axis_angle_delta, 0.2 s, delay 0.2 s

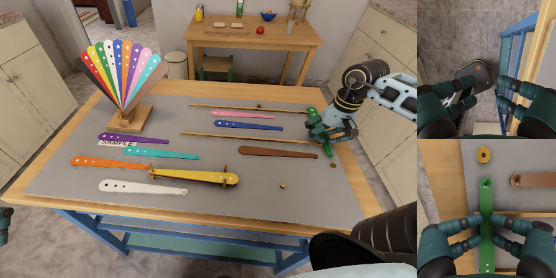R 343 -526 14, 0 0 -100, 51 86 0, 9, tips 19 -12 109, 19 13 109, -19 16 109, -19 -15 109. L 337 281 88, 0 0 -100, 87 -49 0, 28, tips 19 22 109, 19 -22 109, -19 -22 109, -19 22 109. Head -24 48. Camera 124 -32 459, 62 -28 -74, -41 -91 0

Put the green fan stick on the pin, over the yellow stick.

right position: 0.0 0.2 1.0; rotation: 0.01 0.05 1.00 1.3; gripper: 0.0; thumb: 0.0 0.4 -0.3; index: 0.0 -0.6 -0.4; middle: 0.0 -0.8 -0.4; ring: 0.0 0.7 -0.4
left position: 0.0 0.0 0.0; gripper: 2.8; thumb: 0.0 0.0 0.0; index: 0.0 0.0 0.0; middle: 0.0 0.0 0.0; ring: 0.0 0.0 0.0
